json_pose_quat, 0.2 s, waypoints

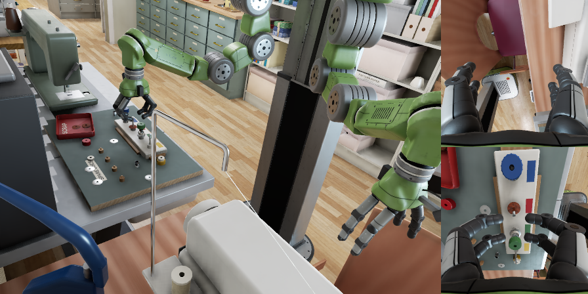R 466 -274 94, 1 -1 -100, -100 3 -1, 32, tips 19 -24 131, 18 24 131, -18 24 130, -18 -23 130. L 332 527 181, 0 0 -100, 96 -28 0, 126, tips 18 74 147, 18 -74 147, -18 -74 147, -18 74 147. Base. Camera 904 660 625, -58 -63 -52, -78 61 12
{"right": {"position": [0.466, -0.274, 0.094], "rotation": [0.000, 0.696, -0.718, 0.005], "gripper": 0.032, "thumb": [0.019, -0.024, 0.131], "index": [0.018, 0.024, 0.131], "middle": [-0.018, 0.024, 0.130], "ring": [-0.018, -0.023, 0.130]}, "left": {"position": [0.332, 0.527, 0.181], "rotation": [0.000, 0.798, 0.602, 0.000], "gripper": 0.126, "thumb": [0.018, 0.074, 0.147], "index": [0.018, -0.074, 0.147], "middle": [-0.018, -0.074, 0.147], "ring": [-0.018, 0.074, 0.147]}, "base": [0.000, 0.000, 0.000]}

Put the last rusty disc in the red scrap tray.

{"right": {"position": [0.464, -0.273, 0.074], "rotation": [0.002, 0.701, -0.713, 0.000], "thumb": [0.019, -0.025, 0.131], "ring": [-0.018, -0.024, 0.130]}}
